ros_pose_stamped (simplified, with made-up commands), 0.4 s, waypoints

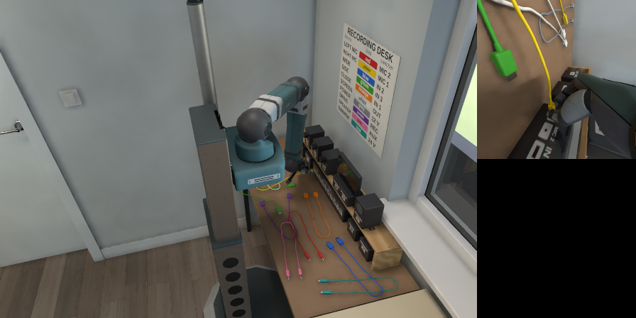R 399 326 45, 71 -2 -70, -2 100 -4, 0, tips 16 37 124, 17 58 125, 7 45 63. Base. Camera -147 -997 1219, 11 79 -60, 97 -21 -9
pose: {position: {x: 0.3995, y: 0.3256, z: 0.0451}, orientation: {x: -0.015, y: 0.923, z: -0.017, w: 0.384}}
gripper: {position: 0.0000}
thumb: {thumb_x: 0.0157, thumb_y: 0.0367, thumb_z: 0.1237}
index: {index_x: 0.0166, index_y: 0.0576, index_z: 0.1249}
middle: {middle_x: 0.0065, middle_y: 0.0452, middle_z: 0.0627}
base: {forward: 0.0000, left: 0.0000, turn_left: 0.000}

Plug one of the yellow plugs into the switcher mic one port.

pose: {position: {x: 0.4111, y: 0.3246, z: 0.0455}, orientation: {x: -0.080, y: 0.898, z: -0.045, w: 0.430}}
thumb: {thumb_x: 0.0188, thumb_y: 0.0629, thumb_z: 0.1126}
index: {index_x: 0.0209, index_y: 0.0327, index_z: 0.1129}
base: {forward: 0.0001, left: 0.0000, turn_left: 0.000}
